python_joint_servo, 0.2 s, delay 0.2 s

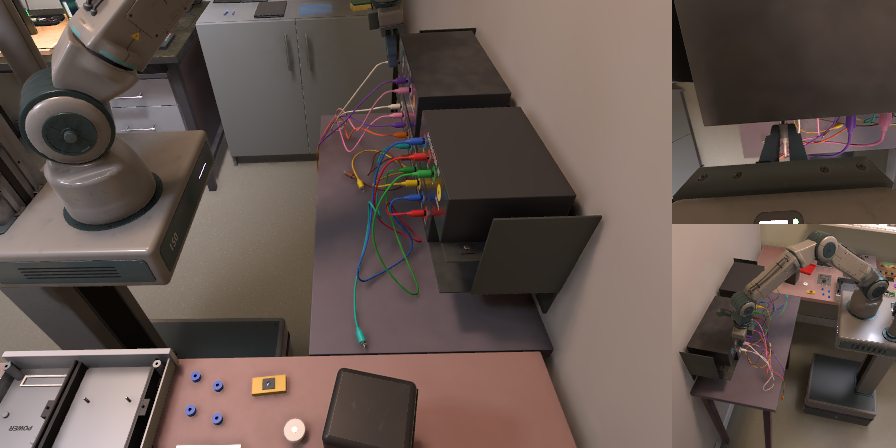R joints -28 47 19 70 -22 61 -130, 575 395 1029, 12 0 -99, 2 -100 1, 11. Torso joints 580. Base. Camera 476 -540 1427, -4 71 -70, 100 1 -4
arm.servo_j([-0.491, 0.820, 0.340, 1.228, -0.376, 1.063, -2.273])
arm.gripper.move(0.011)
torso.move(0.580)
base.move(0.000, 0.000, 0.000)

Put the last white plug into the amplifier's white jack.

arm.servo_j([-0.487, 0.854, 0.338, 1.163, -0.380, 1.082, -2.292])
arm.gripper.move(0.000)
